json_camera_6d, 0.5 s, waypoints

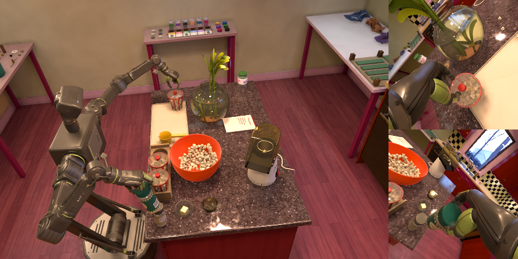R -220 247 1276, 28 72 64, 93 -37 1, 56, tips 15 10 124, 24 82 126, 6 82 125, -10 43 56, -22 41 51. L -139 -294 2100, 7 74 66, -98 -6 17, 21, tips 15 -22 124, 15 -72 125, 6 -44 74, -10 -40 66, -21 -40 59. Base. Camera 2267, -7 -74 -66
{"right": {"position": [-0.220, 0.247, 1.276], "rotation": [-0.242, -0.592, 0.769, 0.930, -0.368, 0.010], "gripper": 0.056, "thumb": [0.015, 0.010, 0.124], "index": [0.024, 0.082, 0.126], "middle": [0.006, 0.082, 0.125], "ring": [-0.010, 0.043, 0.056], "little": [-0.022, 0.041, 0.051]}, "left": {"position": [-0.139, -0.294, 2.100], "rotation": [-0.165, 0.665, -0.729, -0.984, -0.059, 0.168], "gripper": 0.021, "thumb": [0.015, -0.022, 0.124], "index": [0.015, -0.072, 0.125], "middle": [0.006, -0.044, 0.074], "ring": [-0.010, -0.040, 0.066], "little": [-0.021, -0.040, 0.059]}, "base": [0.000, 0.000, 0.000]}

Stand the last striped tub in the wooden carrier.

{"right": {"position": [-0.221, 0.247, 1.276], "rotation": [-0.242, -0.592, 0.768, 0.930, -0.368, 0.009], "gripper": 0.041, "thumb": [0.017, 0.043, 0.117], "index": [0.023, 0.066, 0.124], "middle": [0.006, 0.064, 0.121], "ring": [-0.011, 0.042, 0.056], "little": [-0.021, 0.041, 0.051]}, "left": {"position": [-0.132, -0.265, 2.130], "rotation": [-0.164, 0.673, -0.721, -0.984, -0.058, 0.170], "gripper": 0.022, "thumb": [0.015, -0.022, 0.124], "index": [0.015, -0.072, 0.125], "middle": [0.006, -0.044, 0.074], "ring": [-0.010, -0.040, 0.066], "little": [-0.021, -0.040, 0.059]}, "base": [0.000, 0.000, 0.000]}
